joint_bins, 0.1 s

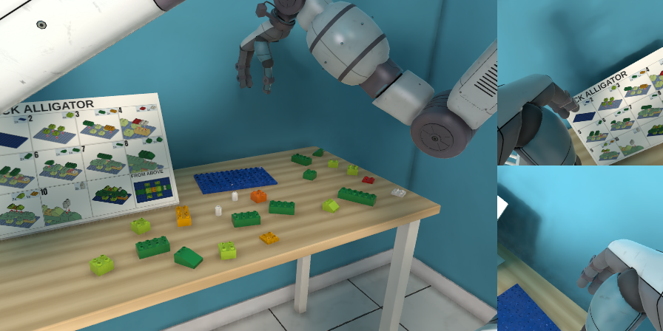R joints 40 14 -21 107 13 -95 21, 712 -108 1029, 1 0 -100, 100 7 1, 76, tips 22 10 153, 30 106 155, 6 106 154. L joints 33 53 -3 112 50 -89 20, 636 451 1132, 0 0 -100, -100 0 0, 119, tips 21 14 152, 30 -130 154, 6 -130 154. Torso joints 561. Base. Camera -151 461 1199, 78 -50 -37, -53 -85 1

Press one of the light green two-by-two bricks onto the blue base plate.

128 129 118 128 128 132 137 121 128 131 128 128 125 128 128 125 128 128 128 128 128 128 128 128 255 128 128 128 128 128 128 128 128 128 128 128 128 128
